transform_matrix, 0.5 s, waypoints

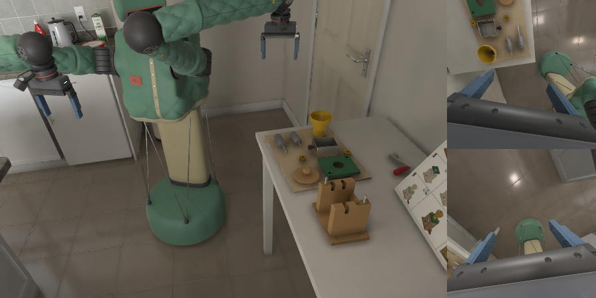R 683 -1 362, 0 0 -100, 0 -100 0, 110. L 199 627 380, 0 0 -100, 0 -100 0, 110. Base. Camera 1413 754 824, -77 -25 -58, -25 97 -8
right matrix: 1.000 0.000 -0.002 0.683 0.000 -1.000 0.000 -0.001 -0.002 0.000 -1.000 0.362; gripper: 0.110
left matrix: 1.000 0.000 -0.002 0.199 0.000 -1.000 -0.001 0.627 -0.002 0.001 -1.000 0.380; gripper: 0.110
base: 0.000 0.000 0.000

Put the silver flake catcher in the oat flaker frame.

right matrix: 1.000 0.000 -0.003 0.684 0.000 -1.000 -0.001 -0.001 -0.003 0.001 -1.000 0.361
left matrix: 1.000 -0.001 -0.003 0.200 -0.001 -1.000 -0.001 0.626 -0.003 0.001 -1.000 0.380
base: 0.017 -0.024 0.000
